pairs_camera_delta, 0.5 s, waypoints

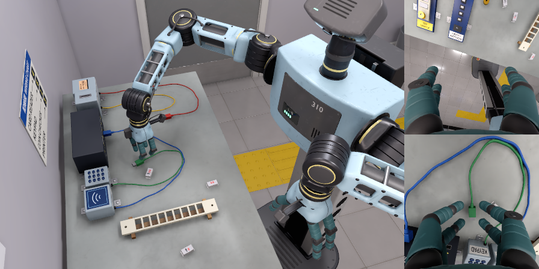R -200 53 1213, -3 69 72, 54 62 -57, 25, tips 19 -21 131, 19 21 131, -19 21 131, -19 -20 131. L 209 192 759, 1 68 74, -55 -61 57, 112, tips 19 66 131, 19 -66 131, -19 -66 131, -19 66 131. Base. Camera 983, 0 -68 -74

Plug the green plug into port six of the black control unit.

R: position x=+3 y=+27 z=+29 rotation rx=+0.0 ry=-0.8 rz=-1.1 grip=+1 thumb thumb_x=+0 thumb_y=-1 thumb_z=-1 index index_x=+0 index_y=+0 index_z=+0 middle middle_x=+0 middle_y=+0 middle_z=+0 ring ring_x=+0 ring_y=+0 ring_z=+0 | L: position x=+0 y=+0 z=+0 | base forward=+0 left=+0 turn_left=+0.0
